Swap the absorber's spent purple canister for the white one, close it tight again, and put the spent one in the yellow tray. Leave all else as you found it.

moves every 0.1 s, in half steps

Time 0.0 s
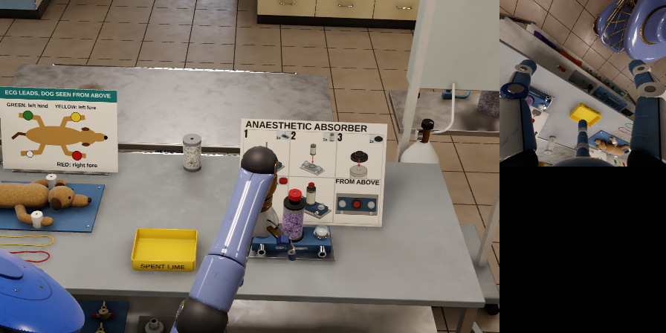C536 R510777546499600500401499490142t500418647i571541647m429541647e484756481

hold
R500496500
R500490500e500490500
R500480500e499478499
R500470500e499468499
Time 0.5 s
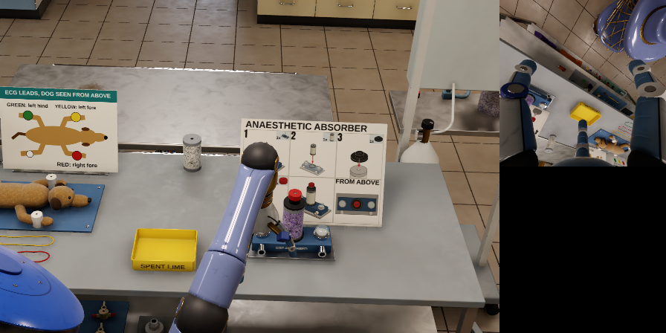C536 R510774546499600500401499490142t500418647i571541647m429541647e484754481

R500462500e500462500
R500454500e501460504
R500450500e493458510
R500456500e493458504
R499460501e500460500
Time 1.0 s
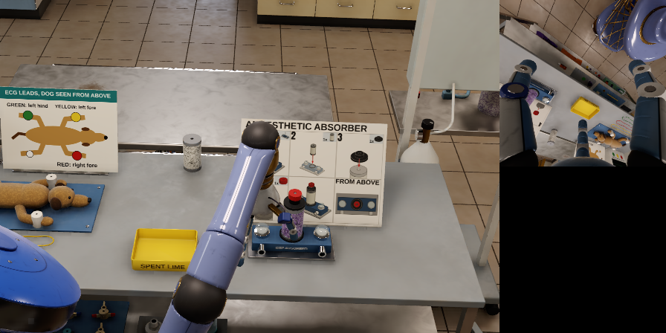C536 R510761546499600500401499490142t500418647i571541647m429541647e483743482

R500456500e496458501
R500456500e493456501
R500458500e496458501
R500462500e501462499
R500462500e506462497
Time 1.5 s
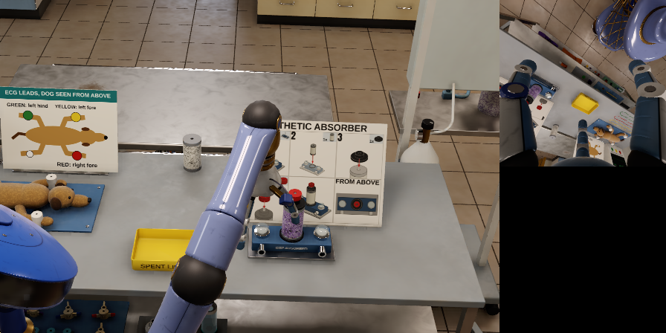C536 R510750546499600500401499490142t500418647i571541647m429541647e483731482

R500460500e501460499
R500458500e496458501
R500460500e501460499
R500462500e504460499
R500460500e501460499
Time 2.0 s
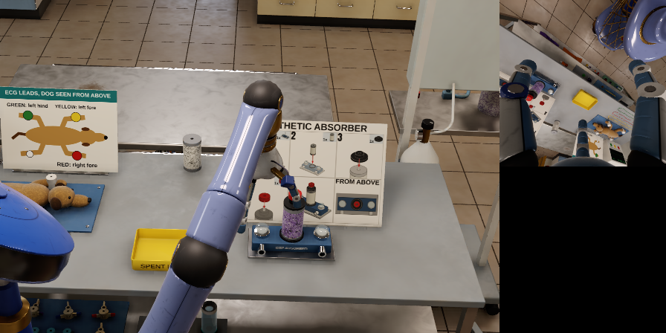C536 R510739546499600500401499490142t500418647i571541647m429541647e483720482

R500460500e501460499
R500458500e499458501
R501458499e499460501
R500460500e499460501
R500460500e500460500
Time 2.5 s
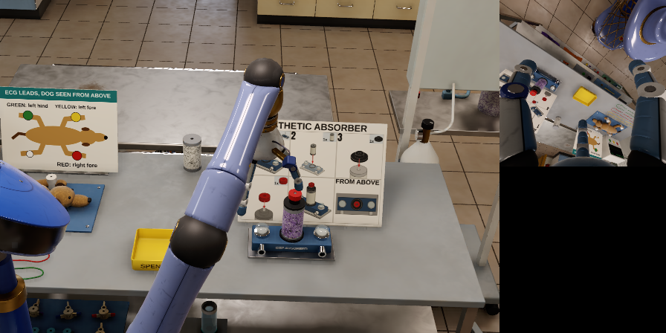C536 R510727546499600500401499490142t500418647i571541647m429541647e483709482

R500462500e504462499
R500466500e511464494
R500474500e507464490
R500484500e500474494
hold
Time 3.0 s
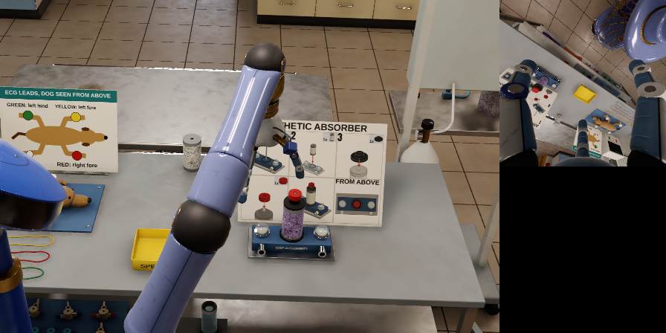C536 R510720546499600500401499490142t500418647i571541647m429541647e484699481

hold
hold
hold
hold
B504499499
B511498497
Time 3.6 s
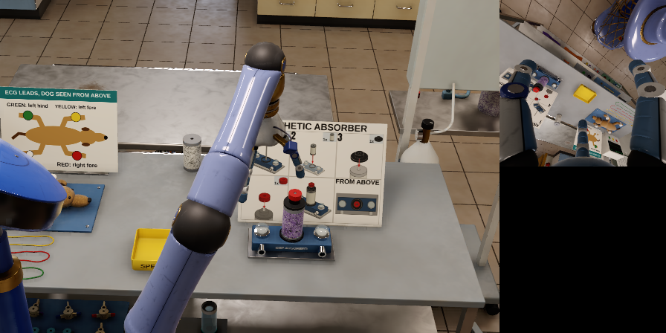C536 R510720546499600500400499490142t500418647i571541647m429541647e484699481

B518496496
B523494495
B529493493
B535492491
B539491491
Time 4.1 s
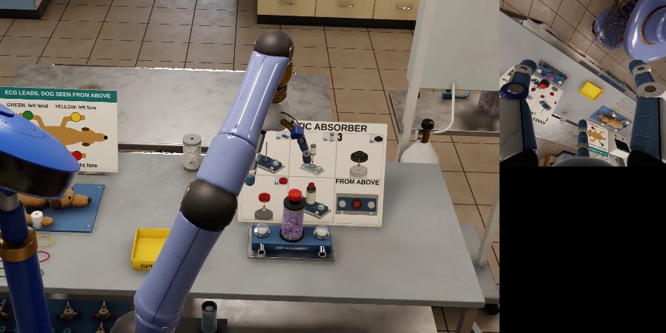C536 R515720562499600500400499493142t500418647i571541647m429541647e487699495

B541491491
B543490490
B545490489
B545490489
B542490490
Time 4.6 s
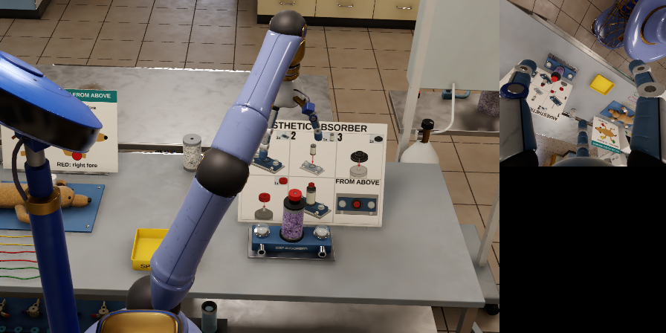C536 R522720584499600500400499497142t500418647i571541647m429541647e492699518

B539491490
B536492491
B532493493
B527494494
B520495495
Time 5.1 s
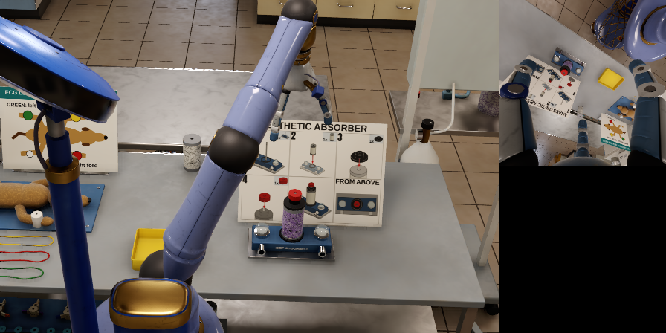C536 R529720600499600500400499500142t500418647i571541647m429541647e497699536

B514497497
hold
hold
hold
hold
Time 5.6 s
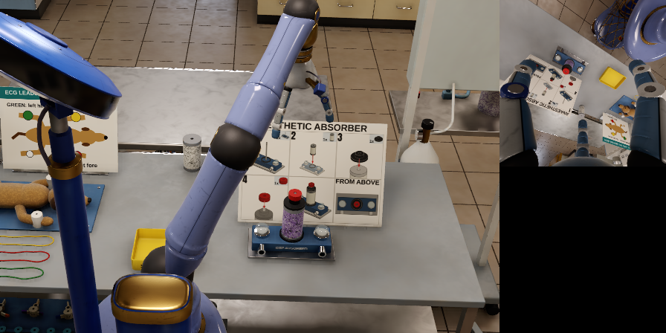C536 R529720601499600500400499500142t500418647i571541647m429541647e498699539

hold
hold
hold
hold
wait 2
R499498499500504500500
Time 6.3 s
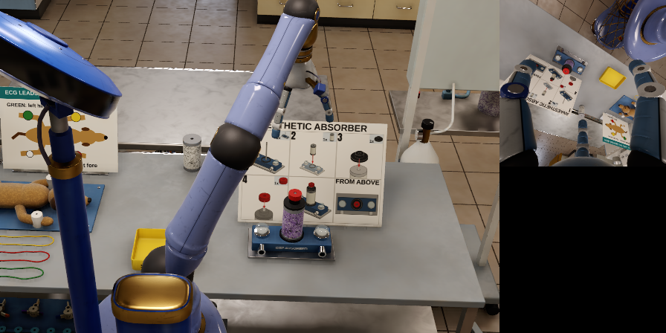C536 R529720601499600500400499500142t500418647i571541647m429541647e498699539

R496494499501512499500
R494492497504518499500
R492490497504526499500
R489486497504532499500e487494493
R486484497506538497500e485494490
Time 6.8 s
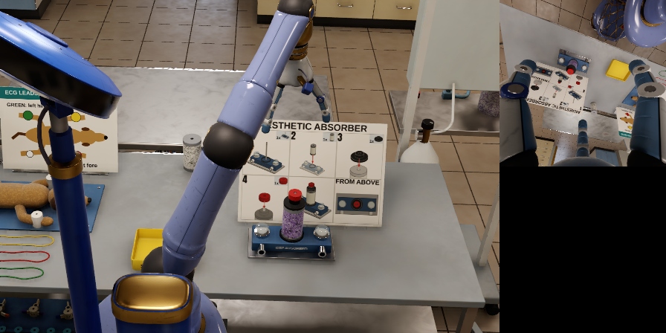C536 R527717601501600503403501524142t500418647i571541647m429541647e494698538

R484484496507546499500e477492489
R482482496508550500500e472490491
R480482500508556500500e469488491
R477484503508562500500e466488494
R476486504510568501500e462488496
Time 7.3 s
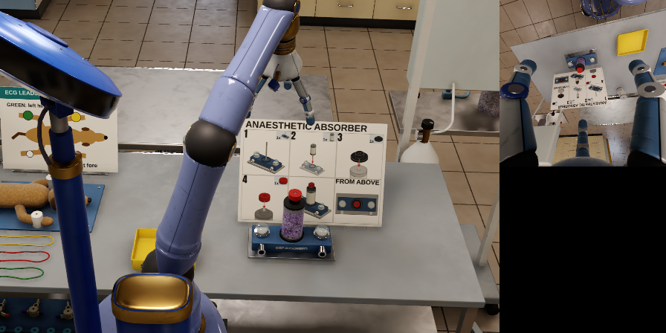C536 R522713601506599509430497571142t500418647i571541647m429541647e486695535

R473486507510572501500e459490498
R472490511511576503500e459492504
R470494515513582504500e456492507
R473498518511584506500e455494511
R476502524513588507500e456494518
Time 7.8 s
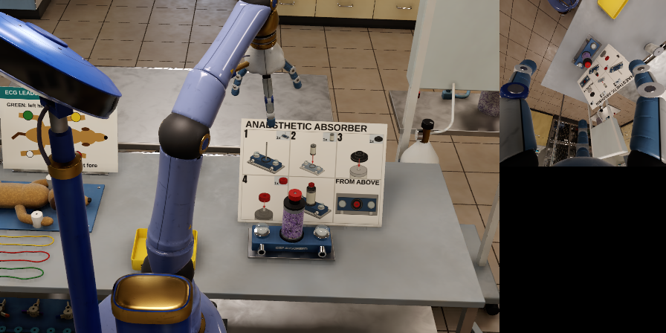C536 R514711605512598513500487599142t500418647i571541647m429541647e473692537

R477508528513590507500e456498521
R479516532514594509500e456500527
R483522537514596509500e459504532
R490528541513598510500e463506539
R495534541514598511500e469508542
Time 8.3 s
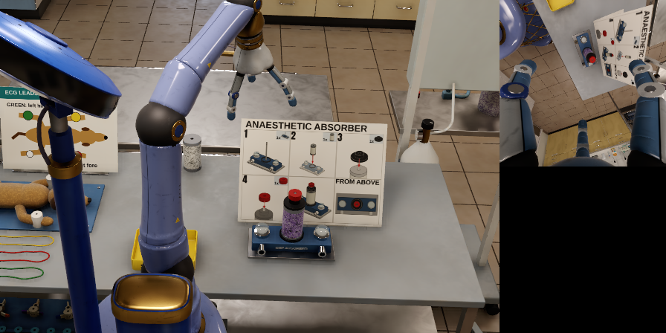C536 R509717615515598512580481557142t500418647i571541647m429541647e462693546

R501542541514600511500e473510544
R505546542513600510500e478512547
R512552541513600510500e486514548
R520558540513598510500e491518548
R524560536511596511500e495518549
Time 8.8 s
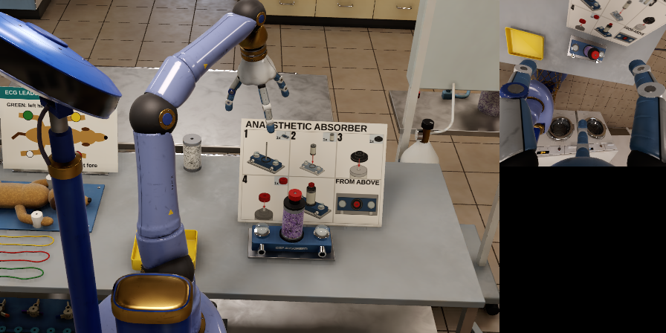C536 R513732626514599507593490464142t500418647i571541647m429541647e456697560

R527564533510596510500e500518548
R531568528508596509500e505520545
R535566524508592509500e510522544
R538566519508588509500e512522541
R537566514507584507500e515522538
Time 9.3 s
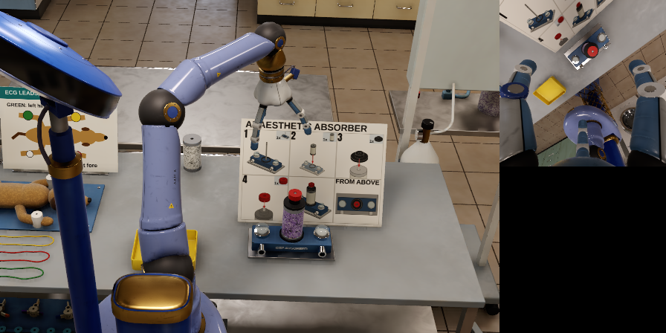C536 R522751633509600503529500404142t500418647i571541647m429541647e459703574

R535564510504578507500e518522535
R537562506504574507500e520520534
R535558504503568506500e520520528
R533552502503564506500e520520526
R530546499501556504500e518518521
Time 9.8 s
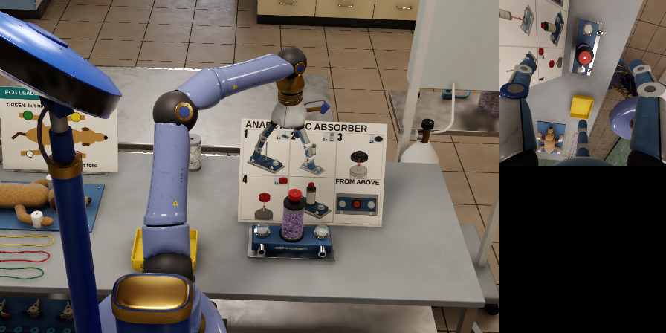C536 R531767634503600500463502407142t500418647i571541647m429541647e465710584

R525542497501548504500e517514517
R521536496501540504500e514512514
R518530496500534503500e511510511
R514522497500526500500e510508507
R510516499500516500500
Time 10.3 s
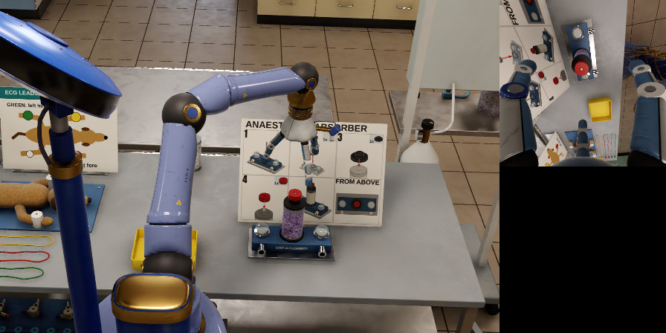C536 R537776633500600500434500425142t500418647i571541647m429541647e469713588

R504508499500508500500
hold
hold
R500500500
R500510500500502500500t500506500i495497500m505497500
R500518500t500512500i490494500m510494500
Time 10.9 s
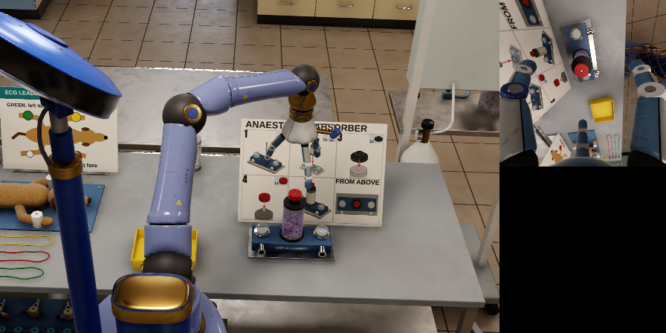C536 R537778633500600500432500427142t500419647i570540647m430540647e469714589

R501522501500502500500i490494500m510494500
R501522501500504500500t500509499i491495499m509495499
R501522501t500506500i491495500m509495500
R499524501500504500500t500506500i490495500m510495500
R499524501t500506500i490494500m510494500
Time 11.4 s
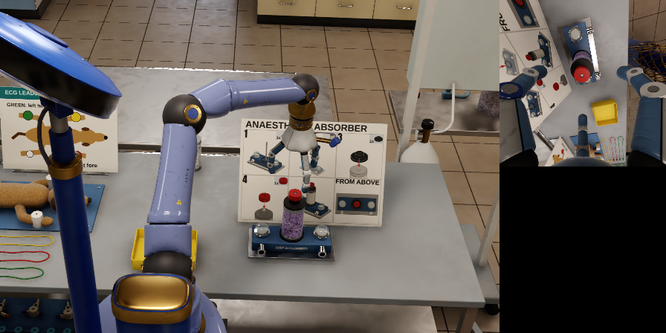C536 R537784634500600500430500429112t500434647i554531647m446531647e469716590

R500522500500504500500t500507500i490494500m510494500
R501522499t500507500i490494500m510494500
R500522500501504499500t500508500i490494500m510494500
R500524500t500508500i490494500m510494500
R500524500500504500500t500509500i490494500m510494500
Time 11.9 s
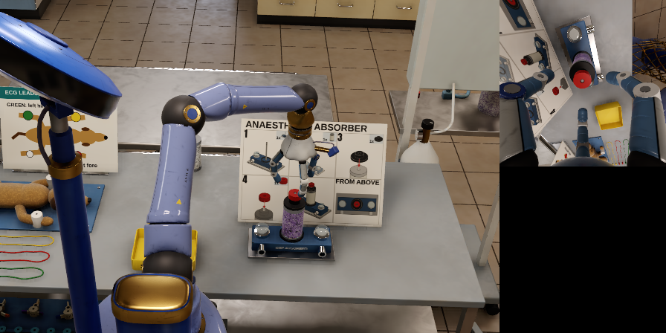C536 R537791634500600500427500431082t500445647i540523647m460523647e468717592

R501522501t500509500i489494500m511494500
R500522500500504500500t500509500i489494500m511494500
R499524499500504500500t500512500i489494500m511494500
R500524500500504500500t500512500i489494500m511494500
R500522500t500512500i489494500m511494500
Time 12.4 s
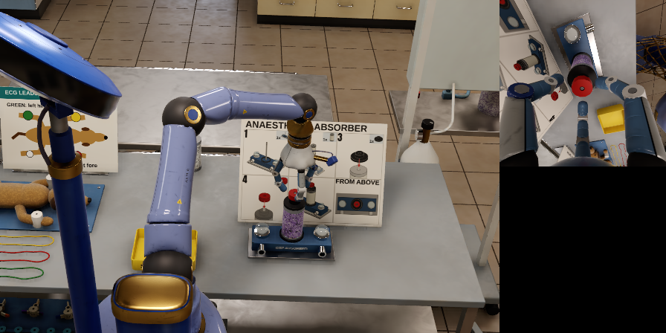C536 R537797634500600500425500434048t500461647i525514647m475514647e469719594

R500520500500502500500t500512500i490494500m510494500
R500510500t500512500i495497500m505497500
Rt500512500i500500499m500500499
Rt500503499i494497497m506497497
Rt500507496i484491492m516491492
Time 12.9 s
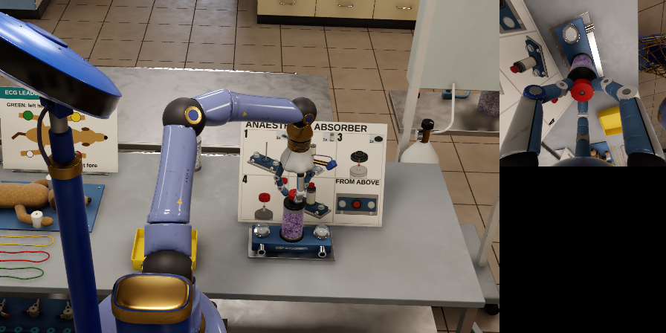C536 R537800634500600500424500435032t500475647i520512647m480512647e469720595

R500502500t500514492i473484485m526484485
Rt500521489i468481479m531481479
R501500501500498500500
R501498501500484500500t500520490i469483480m530483480
R501498501501466499500
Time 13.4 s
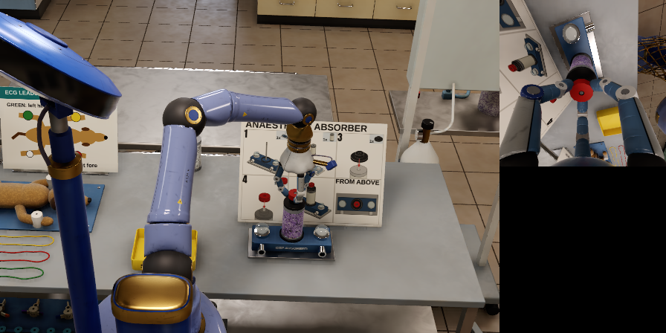C536 R537800634500600499428499431028t500475646i519510647m482510646e469720594

R501498501501434499500
R501498501500406500500
R503498503501394501500
R500498503501392501500
R500498503500392500500
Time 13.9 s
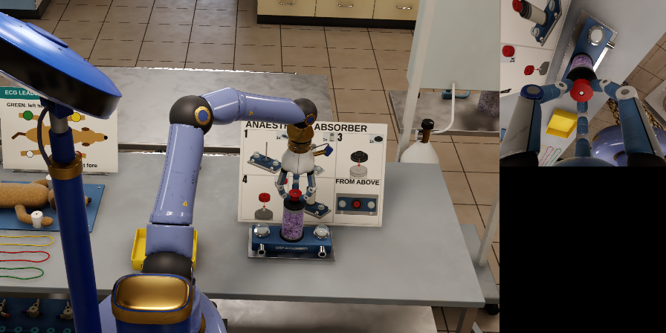C536 R537800633500600500504500400028t500476645i518511647m482510647e473715589

R500498503500392500500
R499498504501390501500
R497498503501392501500
R497498503500392500500
R496498501500390500500m531484480
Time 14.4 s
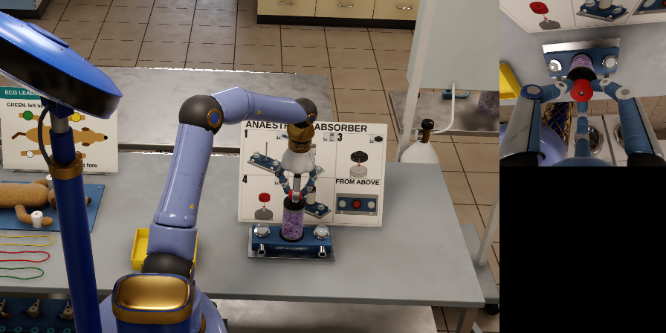C536 R538800634501600500588499452028t500476645i518511647m481510647e479711584

R496500501500392503500
R496500501500392503500
R496500501500390503500
R496500499499390501500
R496500499499390501500
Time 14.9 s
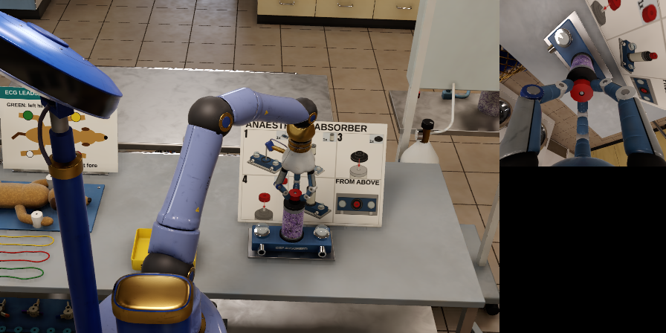C536 R538800634501600500586499551028t500476645i518511647m482510647e484709579

R496500499499392501500
R497500497499392501500e513496490
R497500497499392501500
R497500497499390501500t500519491m532485480
R499500496499392501500
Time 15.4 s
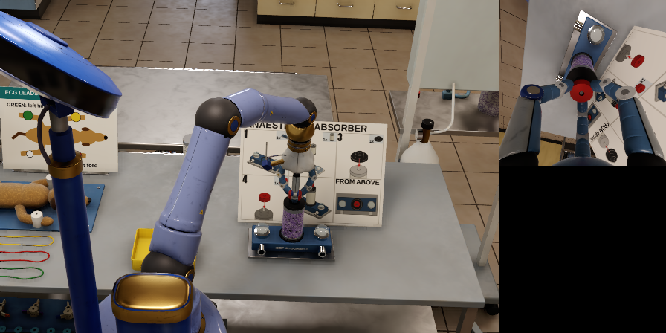C536 R537800634501600500499500600028t500476645i518511647m481510647e488708576

R499500496499392501500
R500500497499392501500
R500500497499392501500
R500500497500392500500
R500500497500394500500
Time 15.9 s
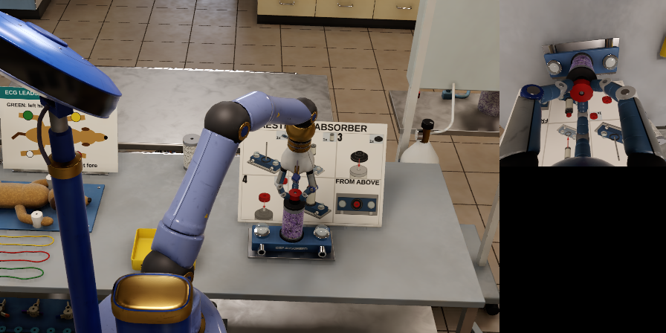C536 R537800634500600500413499550028t500476645i518511647m482510647e493708572

R501500499499394499500
R501500499499392499500
R501500499500394500500
R503500500500394500500
R501500501500398500500
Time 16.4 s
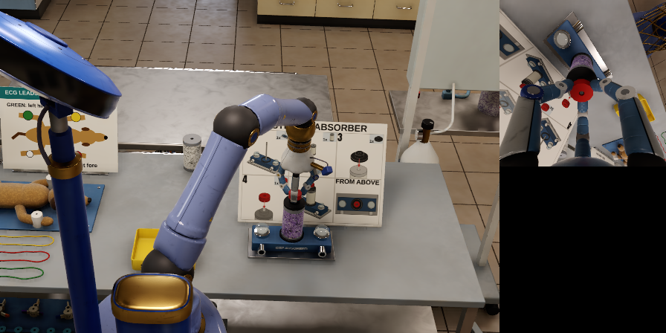C536 R537800634500600499413500451028t500476645i518511647m482511647e498708569

R501498501503422500500
R501496501503452500500
R500496503501478499500
R500498503500494500500
hold
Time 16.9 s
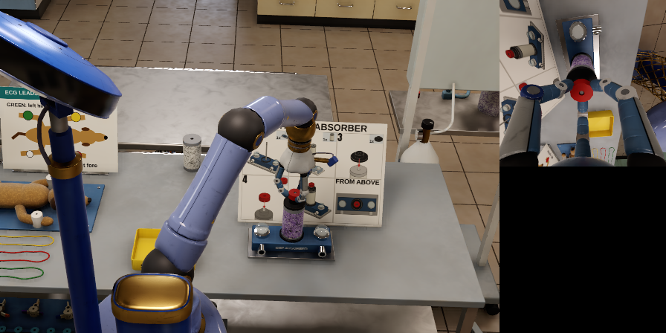C536 R537800633500600500440499420028t500476645i518510647m482511647e500709567

hold
R500496503501504499500t500510496i483491492m518492492
R500498503501508499500t500499500i499500500m501500500
R500500503501518499500i501500500m499500500
R500502503500536500500t500498500i501501500m499500500
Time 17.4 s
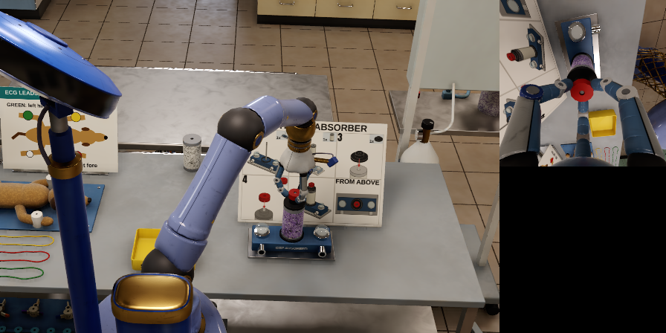C536 R537799634500600500435500424032t500474646i521511648m481512647e500709568

R501502501500568500500i500501499m498500499
R501502501500594500500t500497500i501501499m498500499
R499500501500606500500i501502499m497500499
R499500501500606500500t500499500
R499500499500606500500t500502500m499500500
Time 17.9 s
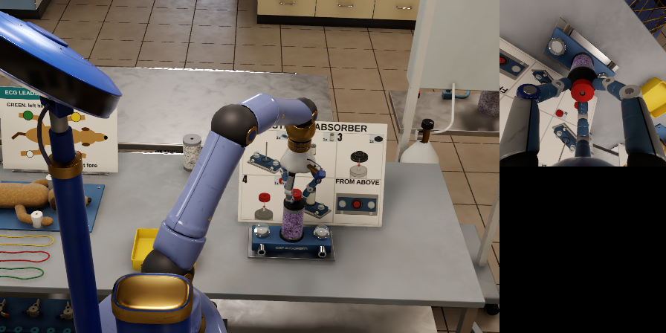C536 R537800634500600500400500500038t500471646i523513647m478513647e496708570

R500498500499606499500i501501500m498501500
R500498500499606499500t500501500i503501500m497502500
R500500500500608500500t500499501
R500500500500608500500i502501500
R500500500500606500500t500498501
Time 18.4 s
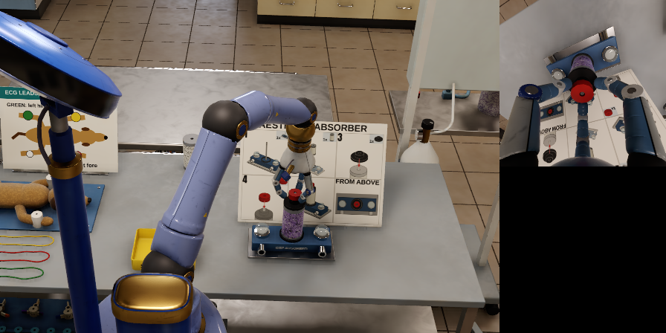C536 R537800634500600500448500586041t500472646i525514647m475515647e491708574

R500500500500606500500
R500500500500606500500
R500500500500608500500
R500500500500606500500e477504517
R501500499499606499500
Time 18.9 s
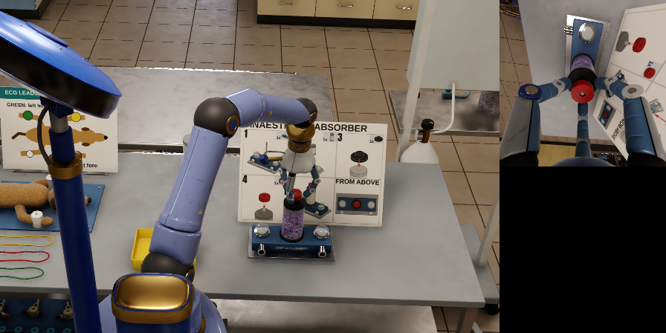C536 R537800634500600500547500588043t500471647i525515647m474515647e486709578

R500500500499606499500
R500500500500606500500
R500498500501606499500
R500498500501606499500
R499500499500606500500
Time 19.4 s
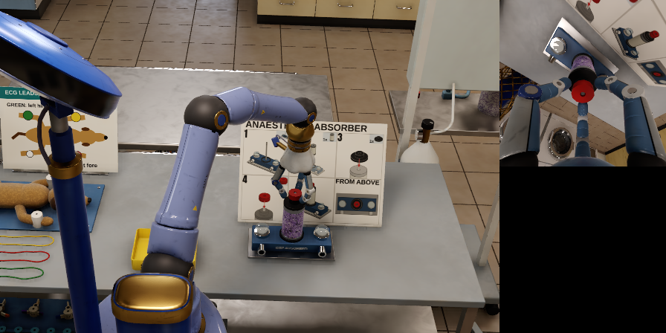C536 R537800634500600500600500505043t500471647i525515647m474515647e481710582

R500500500500606500500
R500500500500606500500
R500500500500606500500
R500500500499608499500
R500500500499606499500
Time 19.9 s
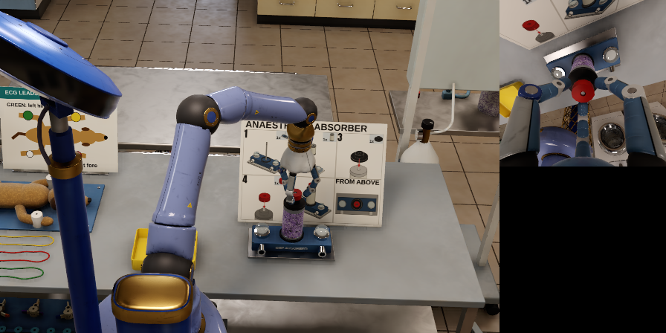C536 R537800634500600500555500417043t500471647i525515647m474515647e476713587

R500500500501606499500
R500500500501606499500
R499500499500608500500
R500498500500606500500
R501500499499602499500e477524525
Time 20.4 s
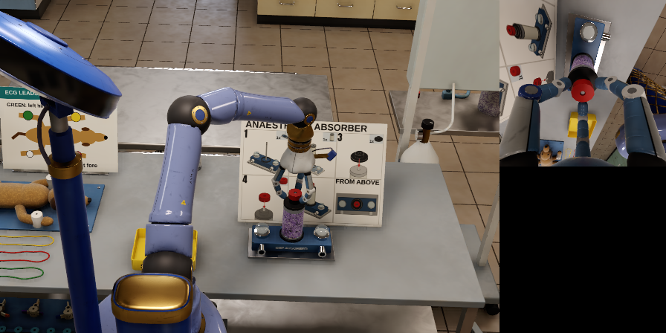C536 R537800634500600500456500410043t500471647i525515647m474515647e471717592

R500500500499576499500
R499500501500548500500
R500500500500522500500
hold
hold
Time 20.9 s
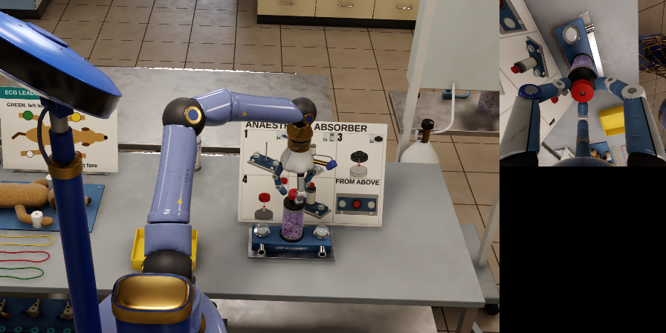C536 R537800634500600500424500435043t500471647i525515647m474515647e468720595

hold
Rt500503500i497499500m502498500
Rt500508500i493496500m507496500
Rt500507500i495497500m506497500
Rt500506498i493495497m508496497
Rt500511495i486491493m514492493
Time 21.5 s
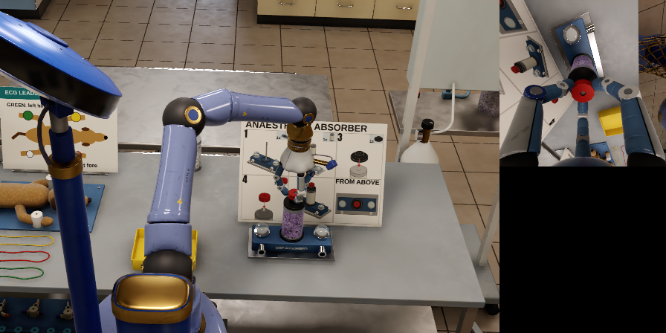C536 R537800634500600500424500435032t500476647i521512646m480512646e468720595

Rt500516492i480488489m519489489
R500498500500498500500t500513494i484491492m514491493
R499498499500484500500
R499496499500466500500t500512495
R500496500501436501500m514493493
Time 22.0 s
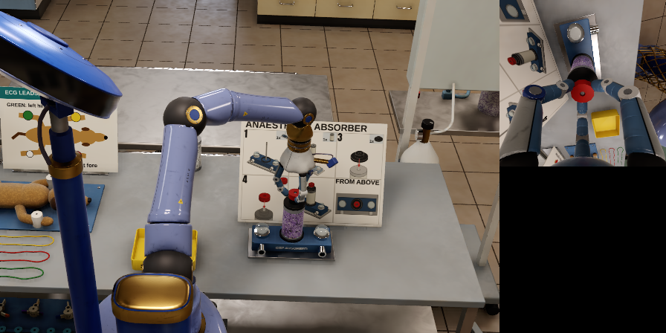C536 R537800634500600500438500421030t500477646i519512646m480511646e469719594

R500496500501406501500t500514494i484489491m517492492
R500496500500394500500t500516493i482488490m519490490
R499496499500392500500t500518491i479486487m521489488
R499496499500392500500
R499496499500394500500
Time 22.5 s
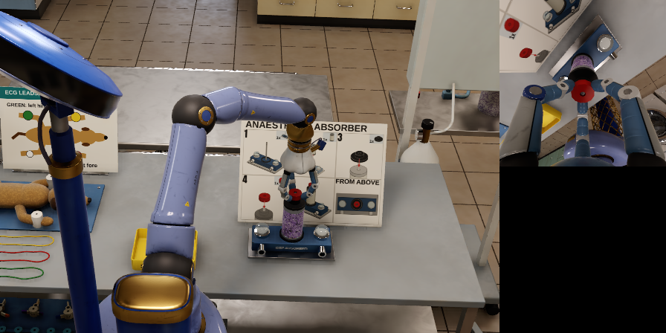C536 R537800634500600500535500406029t500478646i519512646m480511645e474714588

R499496499499394501500t500517492
R499496499499392501500
R500496500500394500500
R499496499501392501500
R499498499500392503500
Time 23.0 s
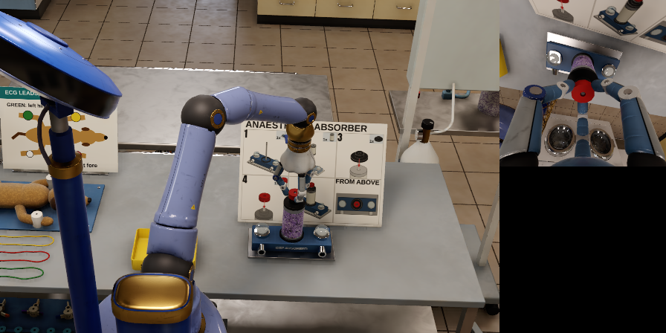C536 R537800634500600500598500482029t500478646i519512646m480511645e480711583

R500498500499392501500
R499498499500394500500i480485488
R499498499500392500500
R500498500500394500500
R500498500499392501500
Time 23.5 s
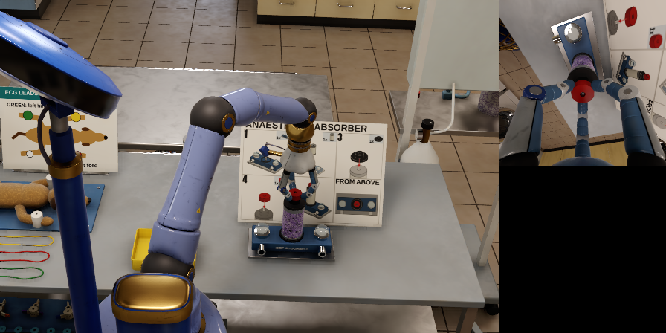C536 R537800634500600500566500575029t500478646i519512646m480511645e485709578

R499498499499392501500
R499498499501394501500
R499498499501394501500
R500498500500392500500
R500498500500394500500e510500493
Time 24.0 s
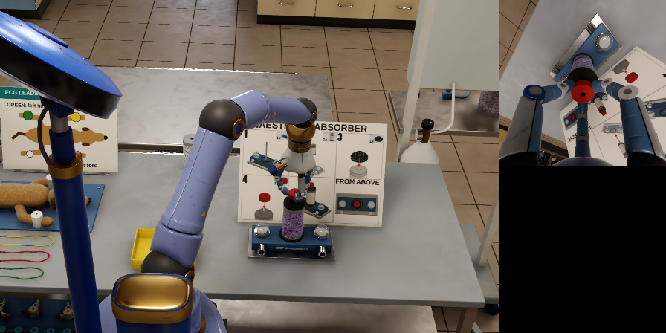C536 R537800634500600500468500595029t500478646i519512646m480511645e490708574

R499498499500394500500
R497498500500394500500
R500498500500394500500
R500498500500392500500
R499498499500392500500
